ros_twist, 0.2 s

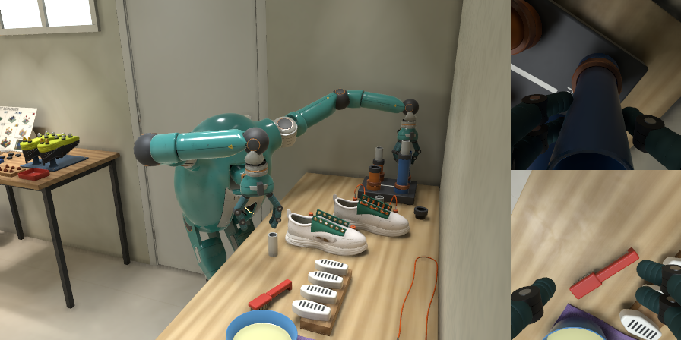R 540 -238 205, 0 1 -100, 39 92 1, 64, tips 0 -41 146, 12 40 147, -12 40 147. L 360 695 144, 7 -8 -99, 50 87 -3, 36, tips 0 27 146, 12 -26 146, -12 -26 146. Base. Camera 1370 -827 710, -77 54 -32, 58 81 -3

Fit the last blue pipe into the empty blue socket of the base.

right_twist: {linear: {x: 0.000, y: 0.000, z: 0.000}, angular: {x: 0.00, y: 0.00, z: 0.00}}
right_gripper: {position: 0.065}
right_thumb: {thumb_x: 0.000, thumb_y: 0.000, thumb_z: 0.000}
right_index: {index_x: 0.000, index_y: 0.000, index_z: 0.000}
right_middle: {middle_x: 0.000, middle_y: 0.000, middle_z: 0.000}
left_twist: {linear: {x: 0.000, y: 0.000, z: 0.000}, angular: {x: 0.00, y: 0.00, z: 0.00}}
left_gripper: {position: 0.037}
left_thumb: {thumb_x: 0.000, thumb_y: 0.036, thumb_z: 0.010}
left_index: {index_x: 0.000, index_y: -0.035, index_z: 0.010}
left_middle: {middle_x: 0.000, middle_y: -0.035, middle_z: 0.005}
cmd_vel: {linear: {x: 0.000, y: 0.000}, angular: {z: 0.00}}
